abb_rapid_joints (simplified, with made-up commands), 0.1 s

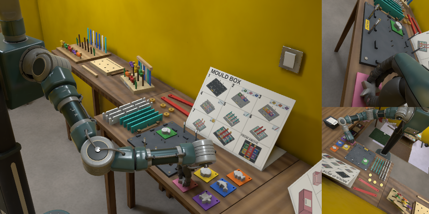R joints -31 54 47 70 95 -91 -94, 255 -590 23, 0 0 -100, 62 78 0, 19, tips 16 21 125, 25 56 126, 7 54 126, -10 40 59, -21 40 53. Torso joints 706. Base. Camera -521 -1031 833, 71 50 -50, 59 -81 2
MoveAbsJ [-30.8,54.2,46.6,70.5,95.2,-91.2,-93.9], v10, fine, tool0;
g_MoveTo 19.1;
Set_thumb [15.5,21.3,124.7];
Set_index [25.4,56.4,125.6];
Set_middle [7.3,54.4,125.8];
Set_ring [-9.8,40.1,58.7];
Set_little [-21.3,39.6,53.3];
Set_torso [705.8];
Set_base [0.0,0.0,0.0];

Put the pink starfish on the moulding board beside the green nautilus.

MoveAbsJ [-31.9,54.7,49.1,73.4,95.6,-92.6,-90.8], v150, fine, tool0;
g_MoveTo 4.3;
Set_thumb [16.2,42.3,119.8];
Set_index [22.3,46.6,121.8];
Set_middle [6.0,44.2,120.8];
Set_ring [-9.9,40.9,57.2];
Set_little [-21.1,40.3,52.4];
Set_base [-0.2,-0.1,0.0];
